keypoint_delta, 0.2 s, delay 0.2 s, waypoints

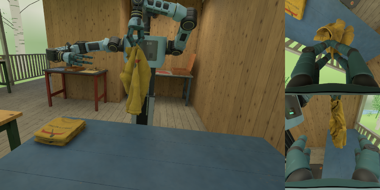R -342 91 952, 98 11 -14, -14 0 -99, 112, tips 19 -66 131, 19 66 131, -19 66 131, -19 -66 131. L -43 -22 890, -1 99 -14, 91 7 40, 0, tips 18 1 130, 19 -9 132, -19 -7 132, -19 9 132. Base. Camera 533, 2 29 96, 100 -6 0

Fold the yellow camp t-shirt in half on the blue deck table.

R499501501499498503502497502 L495541503500500501500500501t500470477i500545460m500544460r500454459 B500500500
